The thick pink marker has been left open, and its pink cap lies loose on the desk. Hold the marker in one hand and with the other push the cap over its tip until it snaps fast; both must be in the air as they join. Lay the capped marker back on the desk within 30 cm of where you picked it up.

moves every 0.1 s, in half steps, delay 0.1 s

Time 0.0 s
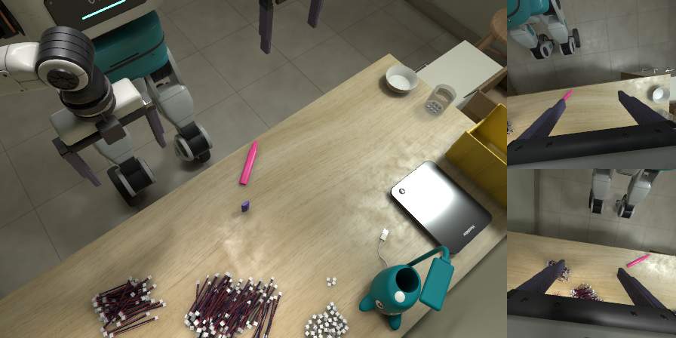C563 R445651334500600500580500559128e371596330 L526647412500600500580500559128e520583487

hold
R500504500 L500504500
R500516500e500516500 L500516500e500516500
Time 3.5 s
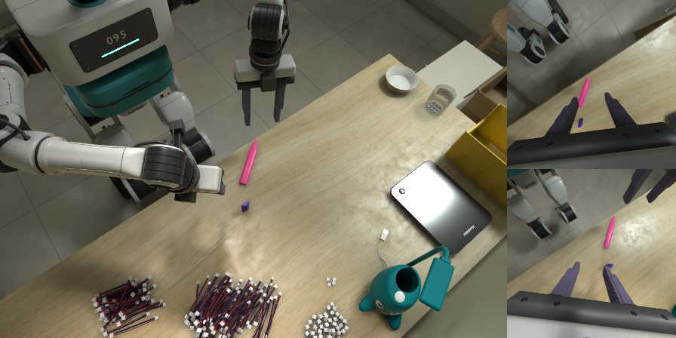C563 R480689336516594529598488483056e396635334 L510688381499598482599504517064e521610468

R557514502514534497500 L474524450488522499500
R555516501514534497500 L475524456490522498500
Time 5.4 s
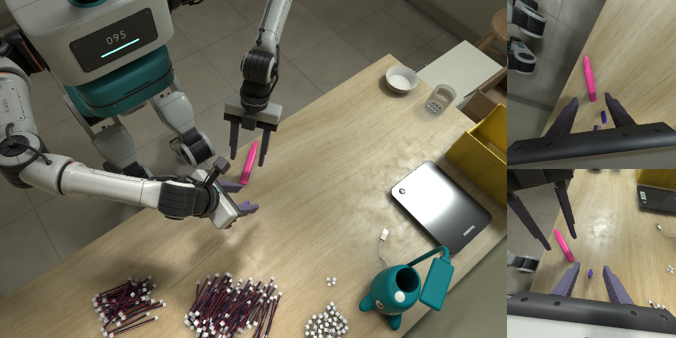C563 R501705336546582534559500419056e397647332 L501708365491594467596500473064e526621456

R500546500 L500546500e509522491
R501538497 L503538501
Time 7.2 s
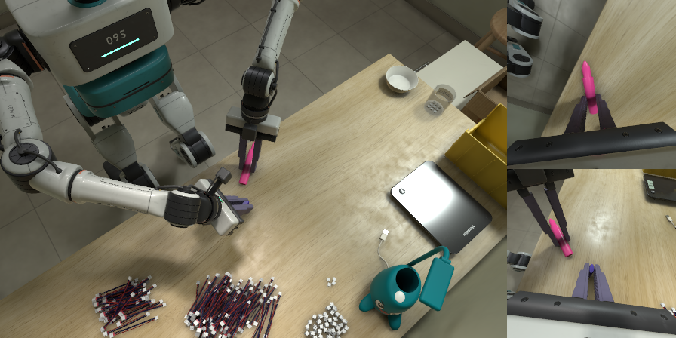C563 R501716336546582534560500420012e398653332 L502719365491594467596500473022e527625453

R500480500 L500480500501498502500
R499468507495496498500 L504470498500492504500
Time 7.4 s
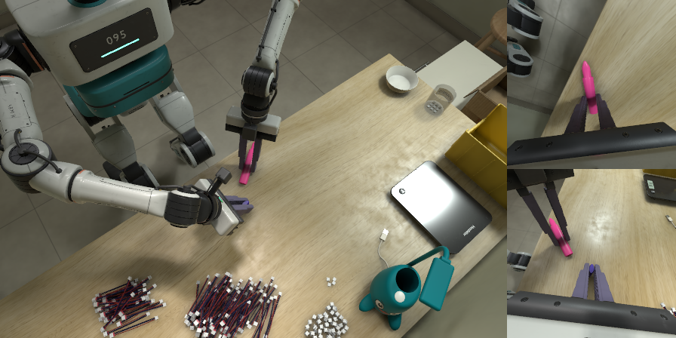C563 R501714336546582534560500420012e398652332 L501717365491594467596500473022e527625453

R499460516490492494500 L512466496502486508500
R499460525484490490500 L517468494504478512500
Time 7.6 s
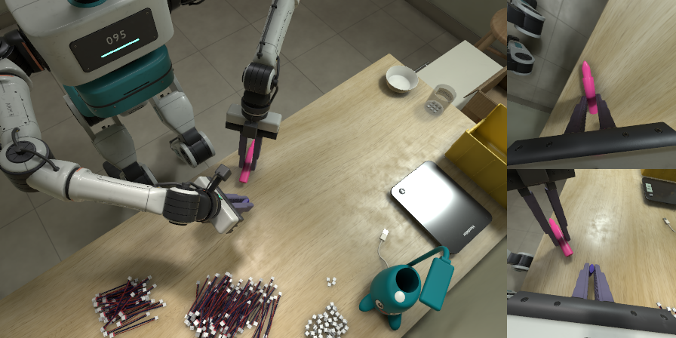C563 R501711337546582533561497421012e396649332 L502714364490594467597502477022e527624455

R499462532478486489500 L522474491506470515500
R499464538475484486500 L525476492504468516500
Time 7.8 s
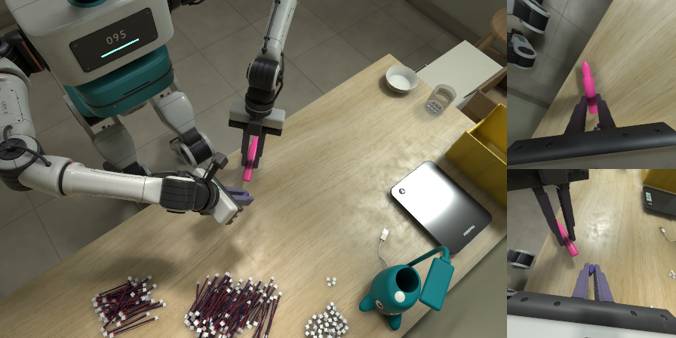C563 R501706340548583529564489424012e394645331 L504711364488594468599508486022e527623455

R499464541475484486500 L525476492504468516500
R497466542475482486500 L522476491505468518500
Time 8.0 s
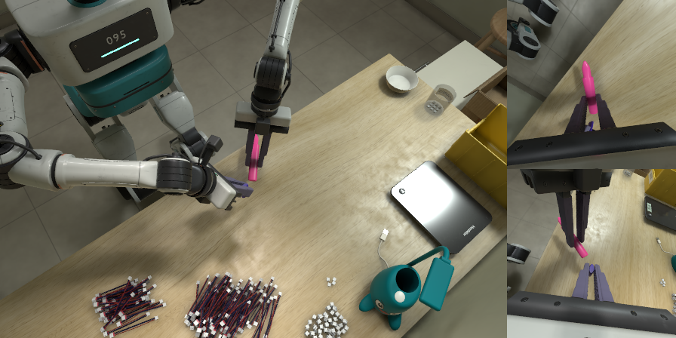C563 R501702345551582523568478430012e391641330 L507708363486594467599514498022e527623456

R498468539475482486500 L524478490505466518500
R499470541475482486500e488458506 L524482490505466518500
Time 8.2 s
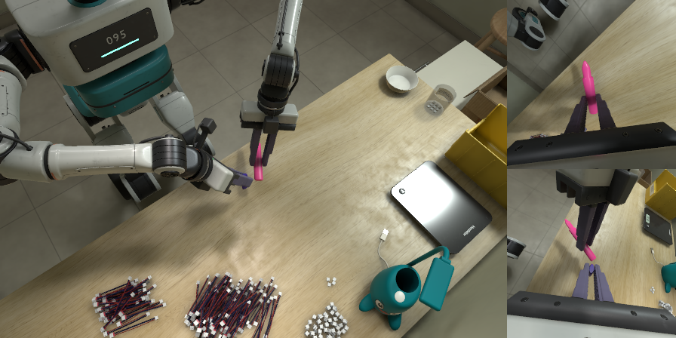C563 R501699348554582520570470435012e390639330 L509706362485593467598519508022e527624456

R499474543475482486500 L524484490504468516500
R499480543474484484500 L524488490506468515500
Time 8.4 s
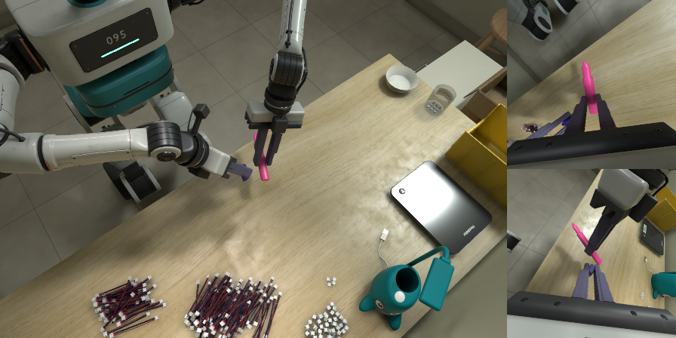C563 R501695354558580515572457446012e388632331 L512703361482593467593527524022e527624456

R499484541472484485500 L525490492506468517500
R499484541473482487500 L524490490505468518500
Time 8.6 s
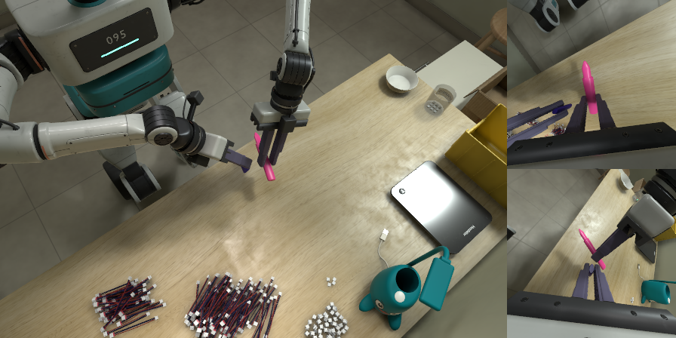C563 R501694357561578511573450452012e387630332 L514702360481592466589530533022e527624456

R499484543475482486500 L524490490504468516500
R498484544475484486500 L524490490504468516500
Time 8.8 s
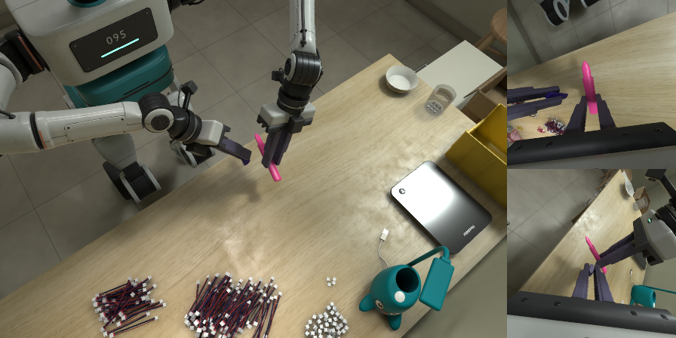C563 R501692363566575506572440466012e387624334 L518701359478591465580537547022e528625455

R498484544472484485500 L524490490504466516500
R499482543472482485500e506470520 L527490491504466516500
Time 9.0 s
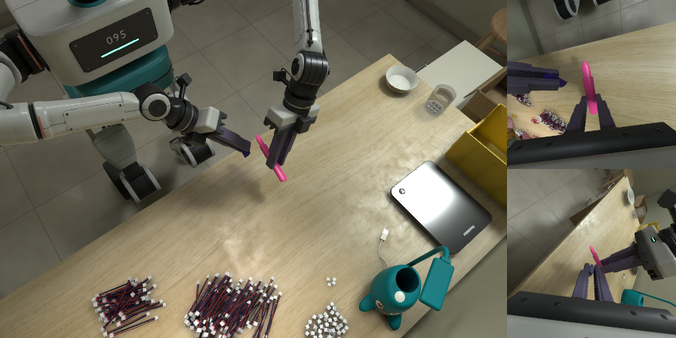C563 R500690366569573504571435474012e387622335 L519700358477591465574540554022e528625455

R499484541475482486500e508478516 L524490490505468518500
R504488534475482486500e509490509 L524490490506470517500
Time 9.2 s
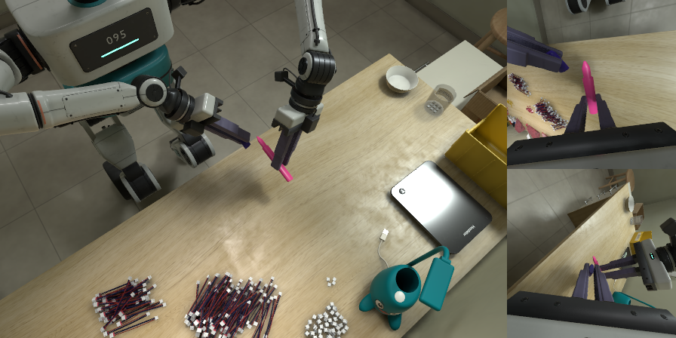C563 R500688371573569501568428486012e388619337 L522699357476590463564543564022e528625455

R510490524474484484500 L521492489505472513500
R517498507474484484500 L516494492503478510500
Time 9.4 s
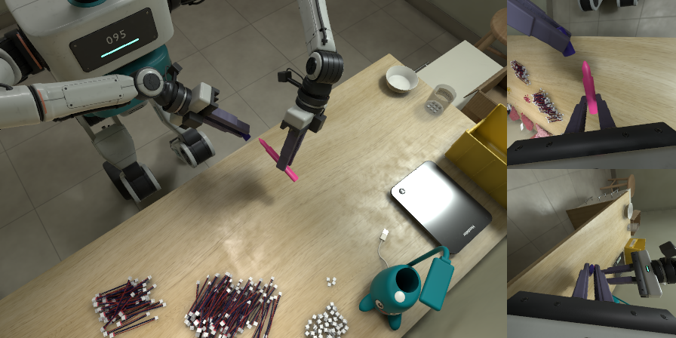C563 R501687376577564499564423500012e389618338 L526698355474589462550546573022e528626454

R523504493475484486500 L511494495502484508500
R522506486481488489500 L505498497
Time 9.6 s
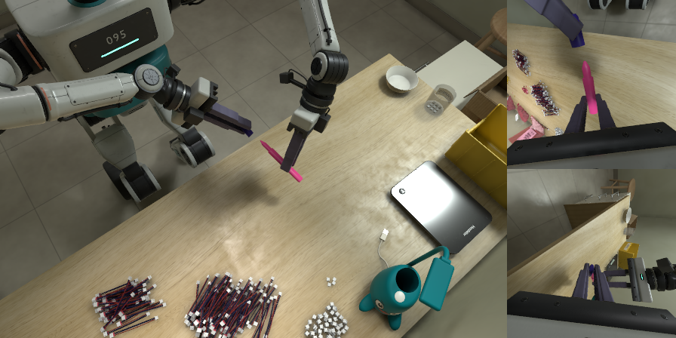C563 R503687376581559498559420512012e391620338 L527697355474588461543547577022e528626453

R514504488490494494500
R506502495494498496500
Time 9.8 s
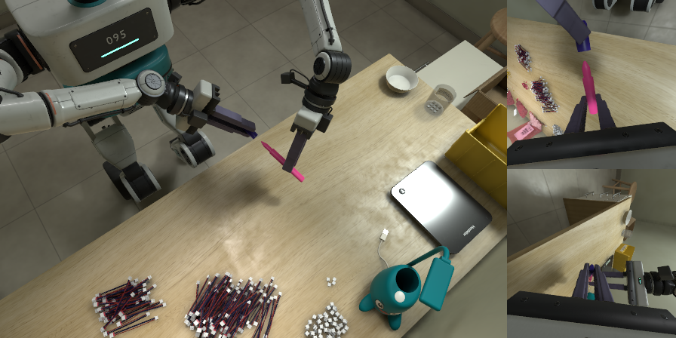C563 R505687375583556498556419518012e391622337 L527697354474588461540547578022e528626453

R501500497
R500500500
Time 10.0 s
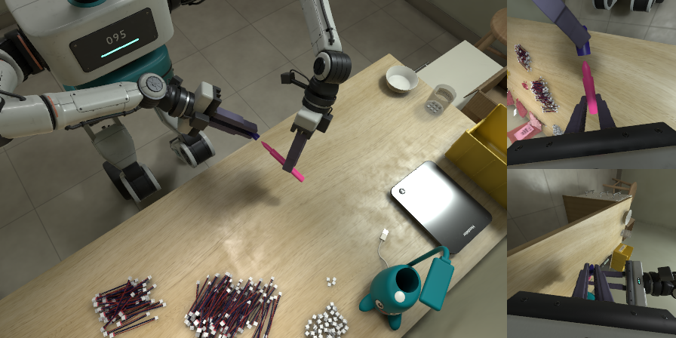C563 R506687374583555497554419521012e391623337 L527697354474588460541547578022e528626453

hold
hold
R502500499498500501500
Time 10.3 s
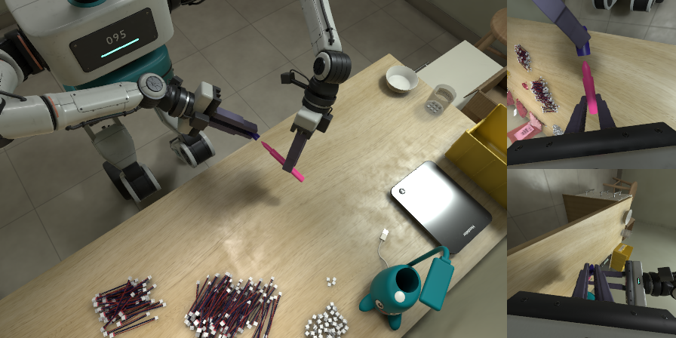C563 R506687374584555497554419521012e391623337 L527697354474588460541547578022e528626453

R504502495497500504500
R507504492494500505500
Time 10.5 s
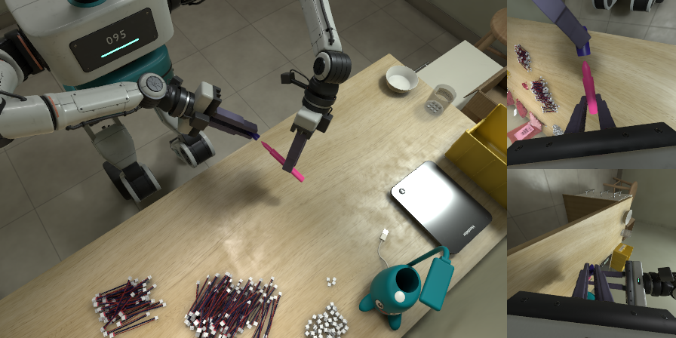C563 R506687374583555496555419522012e392622337 L527697354474588460541547578022e528626453

R511506490491498505500
R516506487493500504500e514488515
